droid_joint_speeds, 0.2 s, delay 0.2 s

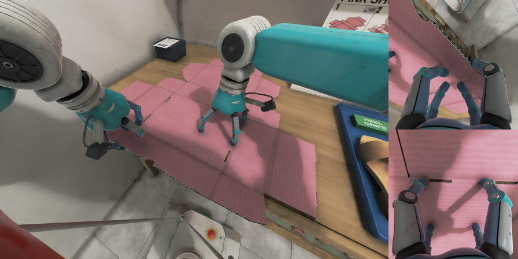R joints 56 -1 -63 62 49 -87 -63, 414 47 13, 0 0 -100, -63 77 0, 121, tips 0 -67 122, 67 0 123, 0 67 123, -69 0 122. L joints -5 33 -29 139 18 -101 37, 272 247 54, 27 -3 -96, -96 10 -27, 50, tips 0 44 125, 19 0 120, 0 -19 120, -19 0 120. Torso joints 480. Base. Head 22 51. Camera 144 29 308, 58 24 -78, 38 -93 0

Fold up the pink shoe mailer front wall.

[0.00, 0.00, 0.00, 0.00, 0.00, 0.00, 0.00, 0.16, 0.000, 0.005, 0.006, 0.000, 0.000, 0.000, 0.000, 0.000, 0.000, 0.008, 0.000, 0.002, 0.50, 0.04, 0.05, -0.22, 0.52, -0.31, 0.20, 0.33, 0.000, -0.008, -0.004, -0.011, 0.000, -0.001, 0.000, 0.011, -0.001, 0.011, 0.000, -0.001, -0.002, 0.000, 0.000, 0.00, 0.00, 0.00]
